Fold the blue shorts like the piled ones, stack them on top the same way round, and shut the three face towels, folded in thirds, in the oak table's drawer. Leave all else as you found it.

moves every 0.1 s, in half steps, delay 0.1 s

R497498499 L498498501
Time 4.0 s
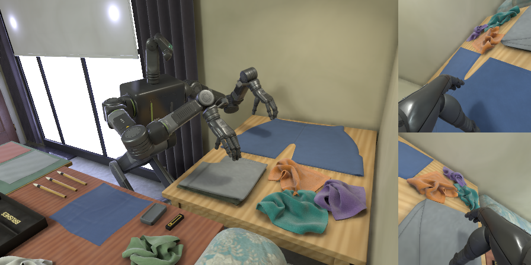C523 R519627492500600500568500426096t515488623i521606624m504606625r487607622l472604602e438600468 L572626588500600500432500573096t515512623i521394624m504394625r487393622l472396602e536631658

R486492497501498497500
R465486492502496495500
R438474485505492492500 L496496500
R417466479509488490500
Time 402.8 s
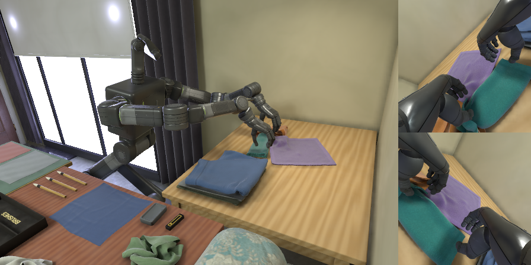C523 R560643538502600500598498482035t515522624i521572625m504572625r488573621l472574609e469589497 L575642573501600498425502566036t515479625i521428625m504428625r488427622l473426609e515623650

hold
hold
hold
R497502499 L497502497
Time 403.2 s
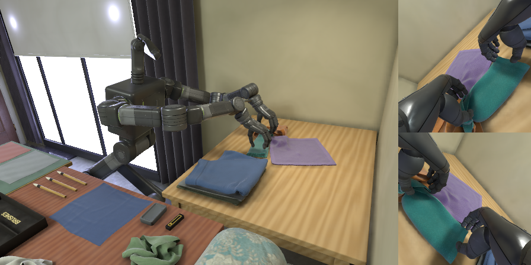C523 R559644538502600500598498482035t515522624i521572625m504572625r488573621l472574609e468589497 L574643574501600499425502566036t515479625i521428625m504428625r488427622l473426609e514623651

R496510500 L496510500
R496520500 L496522500499500498500
R496524500499500498500 L496528501
R497526499 L496530500
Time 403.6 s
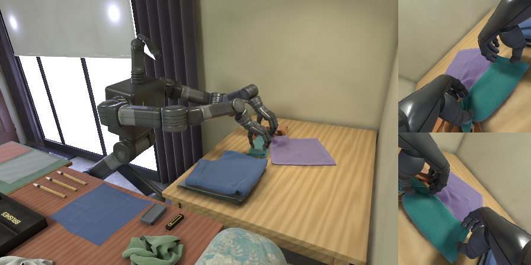C523 R558646538502600500598498482035t515522624i521572625m504572625r488573621l472574609e468590496 L574645573501600498425502566036t515479625i521428625m504428625r488427622l473426609e514624652

R496526500 L496528501
R496524500 L496524500
R496518500 L498520501
L498512501m500499500
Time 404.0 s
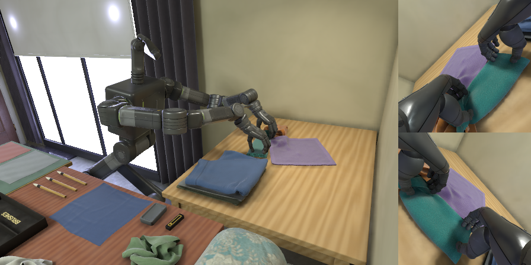C523 R558652538502600499598498482035t515522624i521572625m504572625r488573621l472574609e468593496 L573651574502600498425503566036t515479625i521428625m504428625r488428622l473426609e512627653

R497506499t501499500
Lt501500500
Rt501498500
Rm500501501 Lm500499501r499499500
R497504503 L499506503
R497504510500504500500 L501506508503502501500
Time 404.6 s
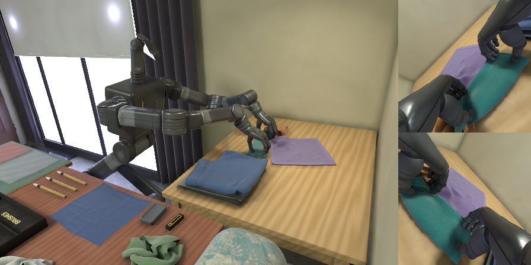C523 R558652538503600499598497482035t515522624i521572625m504572625r488573621l472574609e468594497 L573652574503600498425504566036t515478625i521428625m504428625r488427622l473426609e512627653

R496504519500506500500 L504506516503506501500i500500501
R496504527500508500500 L505506524501508502500
R496504534501510502500 L508506531501510502500t499501499m499499501
R497504536501510502500t501498501 L509506533501510502500r501500500
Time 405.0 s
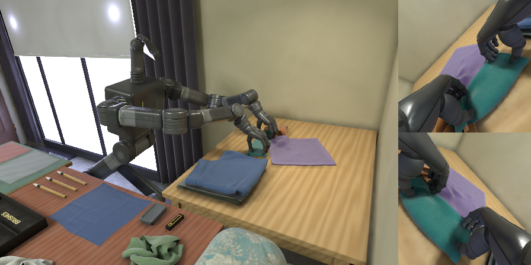C523 R558652541503600499598497479035t514522624i521572625m504572625r488573621l472574609e469593499 L574652575503600498427504569036t516478625i521427626m504428625r487427622l473426609e512627654

R497504537500510500500e512512532 L510506531503510501500m499499502
R497504536500510500500e509522529 L510506531503510501500t499501500
R496506534500510500500t502498500i500501500e509526529 L509506529503508501500i501501499m500499501
R496506527501508502500 L506506526501508502500
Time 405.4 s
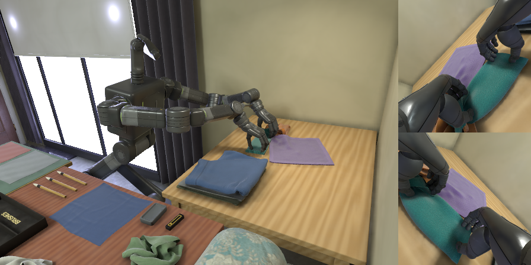C523 R558652547503600499596497472035t514522625i521572625m504572625r488573621l472574609e472595504 L576652581503600498432504574036t516479624i521427626m504428626r488427622l473426609e511626658

R496504519m500502500 L503506518
Lt499501501r500501499
Rt502497501 L500506504503500501500
Lt498501501i499500500
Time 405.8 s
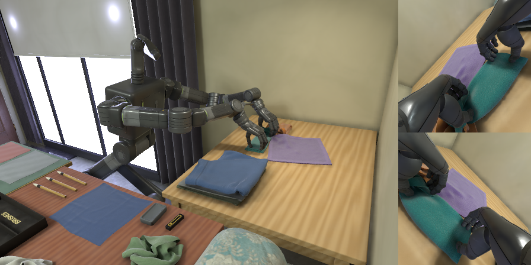C523 R558652551502600499595498469036t515522624i521573625m504572625r488573621l472574609e473596508 L577652584503600497435504576036t515479624i522428625m504427626r488427621l473426609e511626659

R496504501t502497501
R496502501t501499500r500499500l500499500 L496504501t499499500m500501500r500501501l500501500
R496492501i500499500m500500501l500500499 L496494501i500501500l499500500
R496476500t501500500i500498500m500498500l500499500 L499478503503498501500t500498500i500502500m500502500l500501500
R496456500t501507499i500497500m500499500r500496500l500496500 L499460503501496502500t500495499r500505500l500505500
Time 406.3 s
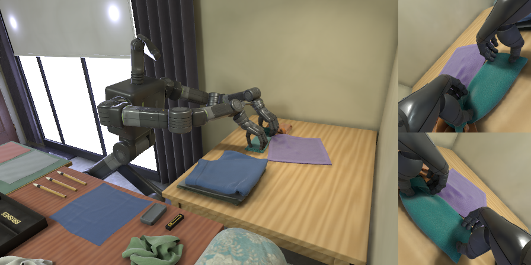C523 R558651551502600499595498469035t515522624i521572625m504572625r488572621l472574609e473596507 L577651584502600498435503576034t515478625i521429625m504428625r488428622l472426609e511625659

R495440498t501516497i500493499m500497499r500496500 L499442503500492500500t501489498i500504499m500503499r500506500
R492434495499504498500t501521495i500490498m500495499r500496500l500496500 L496434506500488500500t501488497i500505499m500504499l500505500
R489438494500508500500t499494501i500501500m500499500r500502500l500502500 L497436508502486499500t500494499i500503500r500503500
R484440491500510500500i500505501 L497440514500482500500t500499500m500501500l500502500
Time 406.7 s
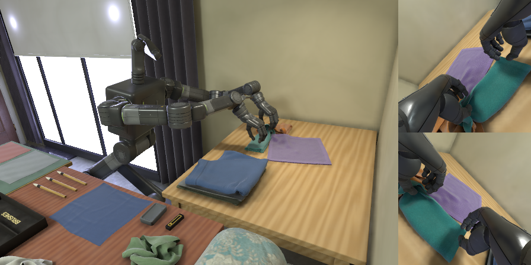C523 R557641551502600499594497467013t516539621i521564624m504568624r488568621l472570609e472591506 L578641585502600498431503572020t516467622i521433624m504432625r488434622l473431609e513622659

R479442491500510500500t499486503 L497442520500480500500t499510502i500496501m500497501r500495500l500495500
R479454489500508500500 L496452523500482500500
R484474493 L497472514
hold
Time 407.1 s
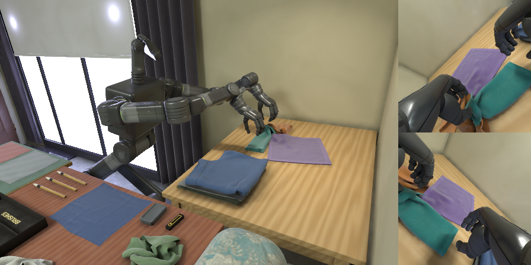C523 R554631549502600499592497462031t515524624i521570625m504570625r488571621l472573609e471585505 L577631589502600498423503563030t515475624i521430625m504430625r488430622l473428609e514618660

hold
R497498499 L497498499
B504500501
B513501504
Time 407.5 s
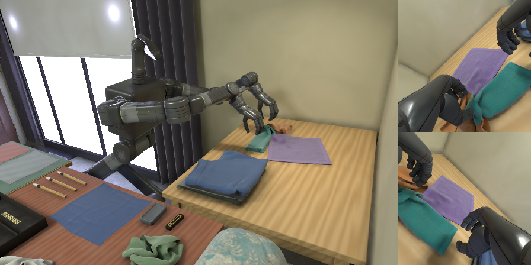C523 R554631549502600499592498462032t515523624i521570625m504570625r488571621l472573609e471584504 L578631589502600498422503563032t515476624i521430625m504430626r488429622l473427609e514617660

B525503507
B536504510
B545505512
B551506514
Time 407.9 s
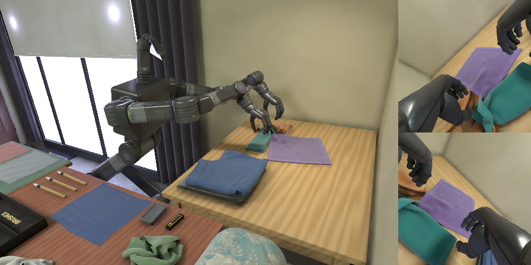C523 R565631549502600499593498464032t515523624i521570625m504570625r488571621l472573609e481584503 L588631590503600498421503561032t515476624i521430625m504430626r488429622l473427609e521617659

L497496499 B556506515
B558506516
B556506515
B553506514
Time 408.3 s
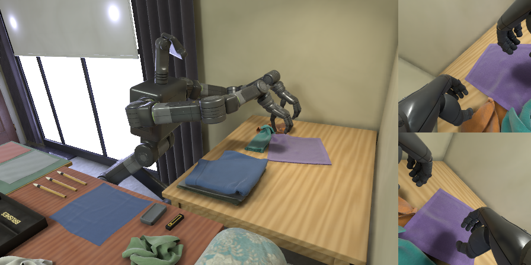C523 R589631549502600499595498468032t515523624i521570625m504570625r488571621l472573609e506584499 L610631590502600499419503558032t515476624i521430625m504430626r488429622l473427609e539617657

B548506513
B542505512
B531503509
B520502506
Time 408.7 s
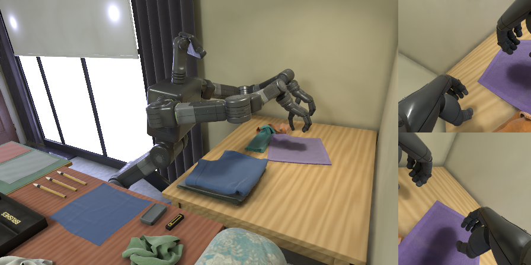C523 R610632550502600499596498472032t515523624i521570625m504570625r488571621l472573609e532584496 L630632592502600499416502555032t515476624i521430625m504430626r488429622l473427609e558617657

B509501503
hold
hold
hold
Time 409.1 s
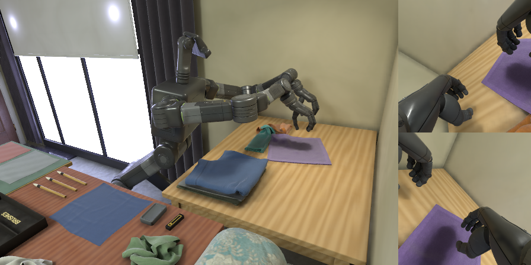C523 R612631550502600499596498472032t515523624i521570625m504570625r488571621l472573609e535584496 L631631593503600499416503554032t515476624i521430625m504430626r488429622l473427609e560617657

hold
hold
hold
hold
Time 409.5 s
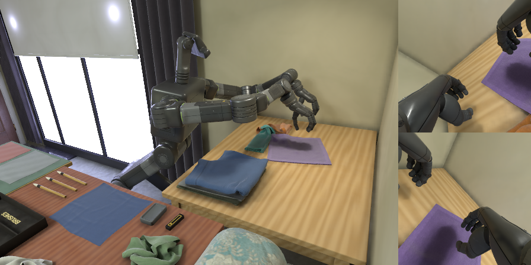C523 R612631550502600499596498472032t515523624i521570625m504570625r488571621l472573609e535584496 L631631593502600499416503554032t515476624i521430625m504430626r488429622l473427609e560617656

hold
hold
hold
R505504485 L502502489500496500500
R512510470501498502500 L505508479501492502500
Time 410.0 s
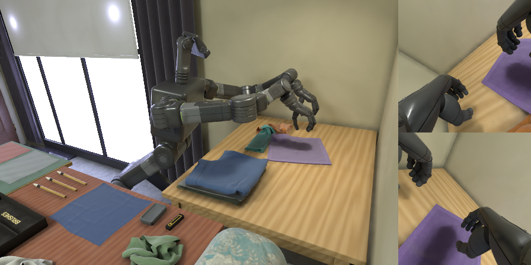C523 R612631550502600499596498472032t515523624i521570625m504570625r488571621l472573609e535584496 L631631593502600499416503554032t515476624i521430625m504430626r488429622l473427609e560617656

R521518449501496502500 L510516466501486502500
R527520436501496502500 L513520461501484502500
R529522431501496502500 L514524454501482502500
R529524431501496502500t500501500r500499500 L514524454501482502500i500501500m500501500r500501500l500501500
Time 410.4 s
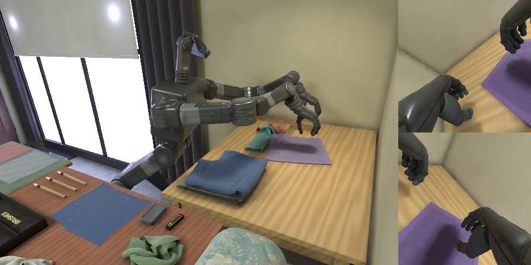C523 R616634542501600499597499474032t515523624i521570625m504570625r488571621l472573609e534586492 L633634588501600499412501548032t515476624i521430625m504430626r488429622l473427609e562618651

R528524433501496502500 L515524456503480501500
R529524431501496502500 L515524456503480501500
R529524431501496502500 L514522454501480504500
R531524430501494502500i500499500l500499500 L514524454501482504500
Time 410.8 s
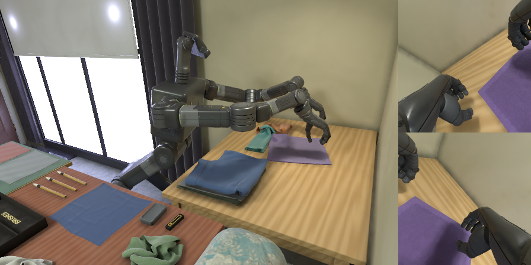C523 R623640528499600500597501477031t515524624i521570625m504570625r488570621l472573609e533591488 L637640578499600500406499535031t515476624i521430625m504430625r488430622l473428609e566620640

R531524432501494502500 L514524454501482502500
R528522435501496502500 L513524456501482502500
R523520444501496502500 L511520463501484502500
R517514455 L508514471501488502500
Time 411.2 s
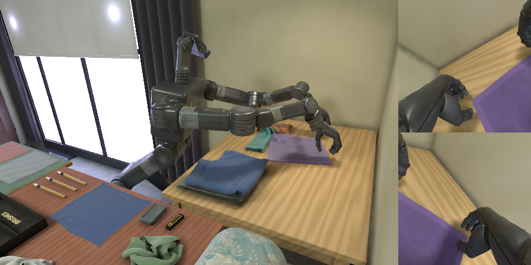C523 R629645515497600500598503480030t515524624i521569625m504570625r488570621l472572609e533594488 L640645569497600501403497523031t515476624i521431625m504430625r488430622l473428609e567620630

R508508476
L499500492
R497496499
hold
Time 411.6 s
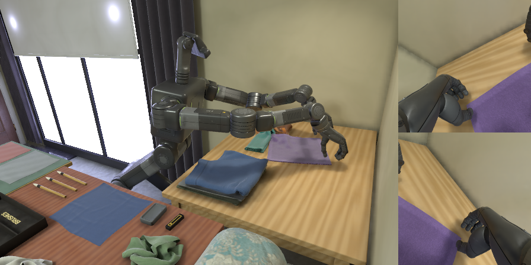C523 R631647510496600501598504481030t515524624i521569625m504570625r488570621l472572609e533595488 L641647566496600501402496519031t515476624i521431625m504430625r488430622l473428609e568620627

hold
hold
R497502499 L498504501
R496508500 L496510501
R496518500 L497516503
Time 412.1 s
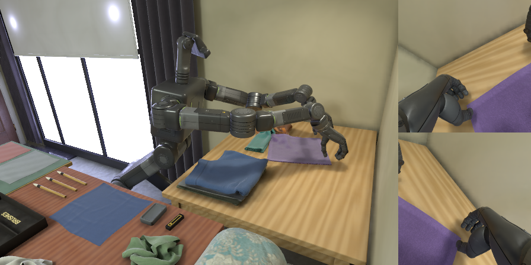C523 R631647510497600501598503481030t515524624i521569625m504570625r488570621l472572609e533595488 L641647566496600501402496519031t515476624i521431625m504430625r488430622l473428609e567621627

R495522498 L497520503
R495524498 L497524503
R493524498 L496524501500498500500
R494520500 L496518501
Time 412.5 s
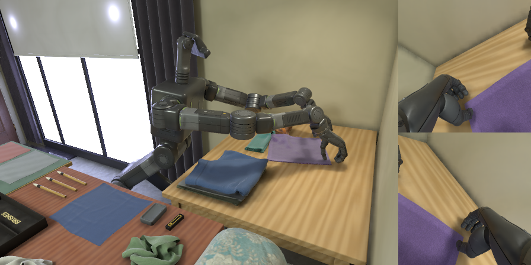C523 R630652510496600500598504481030t515524624i521569625m504570625r488570621l472572609e533598488 L641652567496600501402496519031t515476624i521431625m504430625r488430622l473428609e566623628

R496514500 L496514501
R497506499 L498508501
hold
hold
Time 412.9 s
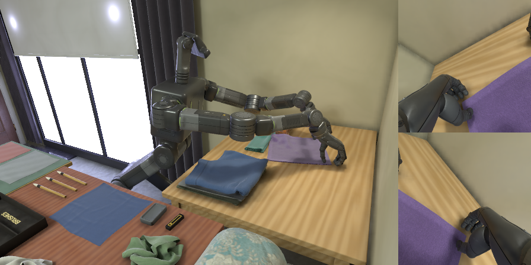C523 R630654510497600501598503481030t515524624i521569625m504570625r488570621l472572609e533599488 L641654567496600500402496519030t515476624i521431625m504431625r488430622l473428609e566624628

R496504500501500502500t500502500i500498500m500498500r500498500l500498500 L497502499t500498500i500502500m500502500r500502500l500502500
Rt501505499m500499500r500495500l500495500 L496502500t500495499m500502499r500506500l500506500
R494504500t502519495i500491498m500496499r500495500 Lt502481495i500509497m500505498l500506500
Rt503525492i500487496m500494498r500496500l500496500 L494502502t503475493i500513497m500507498r500505500l500505500
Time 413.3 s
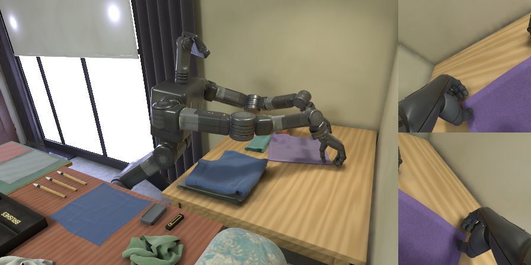C523 R630654510496600501598504481028t515526624i521568625m504569625r488568621l472570609e533599488 L640654567496600500402496519028t515475624i521432625m504432625r488432622l473430609e566624628

R493504498501500502500t504531486i499483494m500491497r500497500 L494502500501500502500t504469487i499517494m500509497
Rt504528485i499483494m500490497r500497500l500497500 Lt504472485i499517494m500510497r500503500l500503500
R493498498501500502500t503524487i499484494m500492498r500497500l500497500 L496498500501500502500i499517494m501509498r500504500l500504500
R494500500501500502500t503524487i499483494r500497500l500497500 L494498500501500502500t503477487l500504500
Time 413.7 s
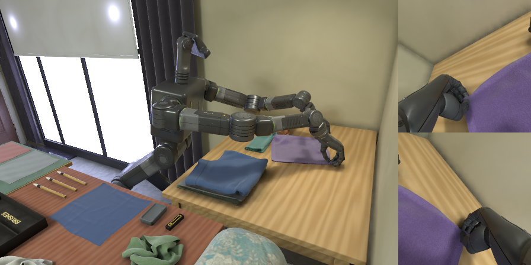C523 R629655510495600501598505481000t517545619i521560623m504559622r488563621l472565609e533599487 L640655567495600501402495518000t517455619i521440623m504442622r488438622l473436609e566624629

R494500500t503525486i499481493m501494499r500496500l500496500 L494498500501500504500t503476487i499519493m500507498r500504500l500504500
R494500500500500504500i500479493l500496500 Lt503475486i499520492m500508497r500504500l500504500
R493502498500500504500t504525485i501478492m500493498r500497500l500496500 L496500500501500504500t503476486i500520492r500504500
R494502500500500506500t504526484i500477491m500493497r500497500 L496500501501500504500t504475486i501521492m501509497l500503500
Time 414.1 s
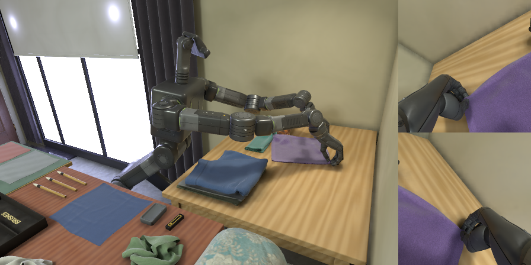C523 R629654510494600501598507481000t517547619i522560624m505558623r488558621l472560609e533598488 L639654567494600501402493519000t515454620i518440624m504443623r488443622l473441609e566624628

R492502501t504526484m500492497r500497500l500497500 L494500500502500506500t504473485i501522492r500502500
R493502503502500506500t503525485i492482492r500497500 L496502500502500506500i499522491l500502500
Rt502523488i490485494 L496502500t502474486m500509497r500502500l500502500
Rt503520490m501494498l501499500 Lt500479489i491516494m500506498r500503500l500503500
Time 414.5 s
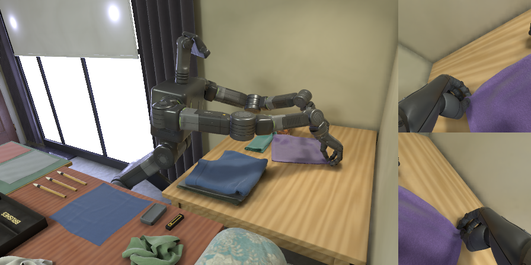C523 R628654510491600502598509481000t517549619i527557624m504556623r488555621l472557609e533598488 L639654568491600502402491518000t520453620i529443625m504446623r488445622l473444609e566623628

Rt504517491r500499500 Lt498483492i491514495m500504499
Rt505520488i498480492m501492497r500498500l500498500 Lt500481490i492517493m501505498r500502500l500502500
Rt506525484i497477490m501490496 Lt503472483i495524489m501508496
Rt506526483i496476489 Lt504471482i496525489
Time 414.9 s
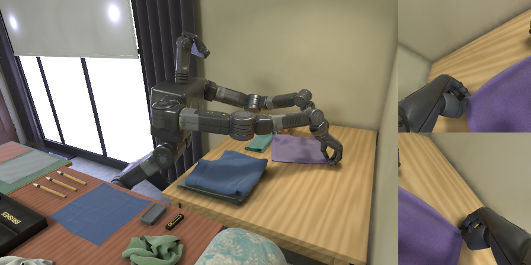C523 R628654510491600503598510481000t515550619i523558625m504557624r488553621l473556609e533598489 L638654567491600502402490518000t517453620i523441626m504447623r488448622l473447609e567623627

Rt505527483l500499500
Rm500489495 Li496526488m501509496r500501500
Lt504470481l500501500
Rr500499500
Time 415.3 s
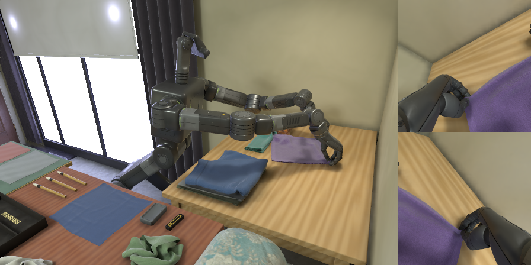C523 R628654510491600503598510481000t515550620i524558625m503556624r488552621l472554609e533598489 L638654567491600502402490518000t517453621i523441626m504447623r488449622l473447609e567623627

Ri496476489
Lm500510496
Rt506528482i496475489l500499500
Li496527488r500501500
R497504497 Lt504469481l500501500
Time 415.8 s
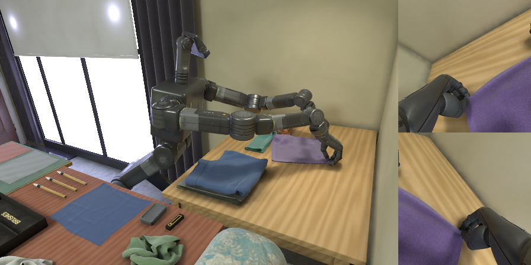C523 R628654511491600503598510481000t514550620i522558626m503556624r488551621l472554609e533598489 L639654568491600502402490519000t517453621i523441626m503448624r488450622l473448609e567623627

R496492500498500501500i496475488m502489495r500499500 L496492501500500500500t504469480
R492478501497502499500 L496478500499502498500t504468480i496527487m502510495r500501500
R486454501499502496500t506529481l500499500 L491454499500504496500l500501500
R477436502499504492500 L487434499500504494500i496528487e507476512
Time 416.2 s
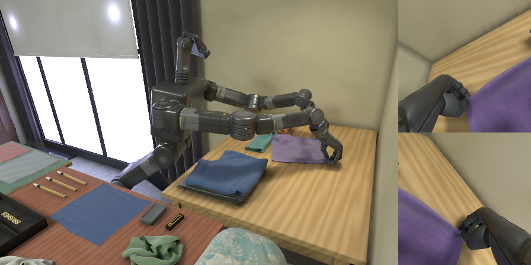C523 R628652511491600502598509481000t515549620i523558626m503556624r488551621l472553609e532596486 L639652568491600502402491519000t517453621i523441626m504448624r488451622l473449609e567622628

R472428505499506492500 L482428498499506492500
R467432504498506494500 L481432496498506494500
R465436503499506496500 L477436496499506496500
R460440503499506498500 L473438496499506496500
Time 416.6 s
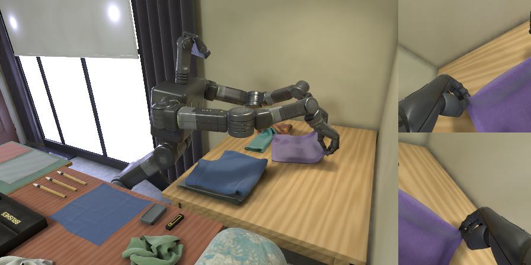C523 R623641511496600501597505477000t515549620i523558626m503556624r488550621l472552609e530591481 L636641567495600501403495522000t517453621i523441627m504448624r488451622l473450609e568619630

R453440501501506497500 L466440496500508496500
R449440501499508498500 L463440497500508496500
R444444500499508498500 L458442497499508498500
R444446500499506496500 L456446498499506498500t504468479
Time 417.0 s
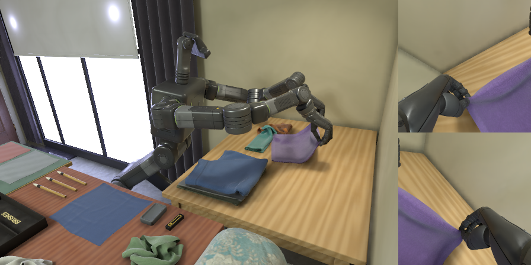C523 R614628512498600501596502473000t515549620i523558626m503556624r488550621l472552609e525583472 L630628567499600501404498527000t517453621i523441627m504448624r488451622l473450609e569615632

R442448501499506496500 L457448500499506498500
R443450503499506498500 L458450501499506496500
R445452507500508500500 L456454502499508498500
R445454508500508500500 L457456504500508500500
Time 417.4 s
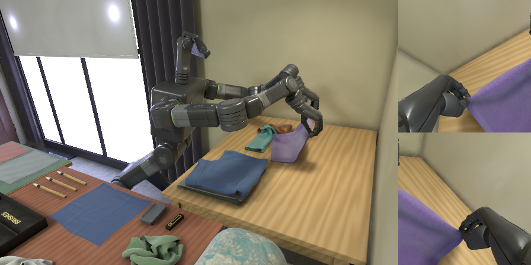C523 R604618512500600500595500469000t515549620i523558626m503556624r488550621l472552609e520577467 L622618567500600500405500531000t517453621i523441627m504448624r488451622l473450609e569613634

R443456509500506500500 L457456504
R440458511501506502500 L455456505500506500500e502478510
R438460511501506502500 L451458506500508500500e503472518
R437460514500506500500 L450460509500508500500e501466525
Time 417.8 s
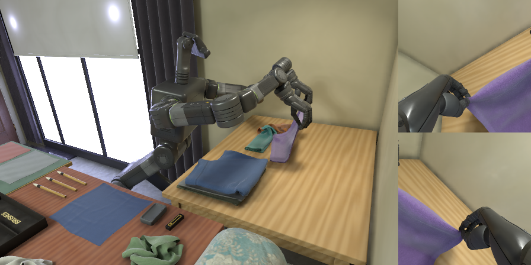C523 R594611514500600500594500465000t515550620i523558626m503556624r488550621l472552609e517574464 L615611568500600500406500535000t517453621i523441627m504448624r488451622l473450609e569610635

R437464516500506500500 L448464510501506502500e500464528
R437462516500506500500 L446464510501506502500e498460529
R441470514501506502500 L452470510500506500500e496462529
R453476512501506502500e495492498 L462476508500506500500e496466527
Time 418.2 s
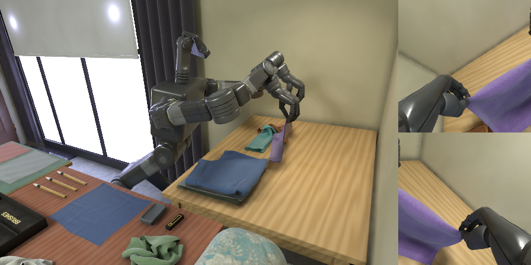C523 R581603517501600500592499460000t515550620i523558626m503556624r488550621l472552609e513568462 L604604570500600500408500540000t517453621i523441627m504448624r488451622l473450609e569602642

R471486507 L476486505e496476519
Le499488509
hold
hold
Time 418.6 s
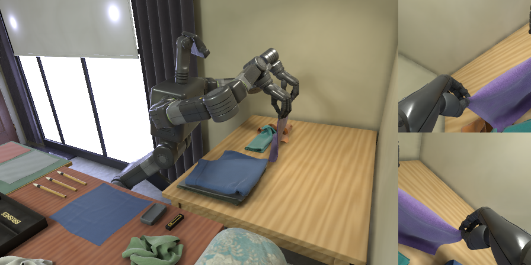C523 R576601519500600500591500458000t515550620i523558626m503556624r488550621l472552609e513567462 L600602571500600500409500542000t517453621i523441627m504448624r488451622l473450609e569598645

L497496499
hold
hold
L496496500
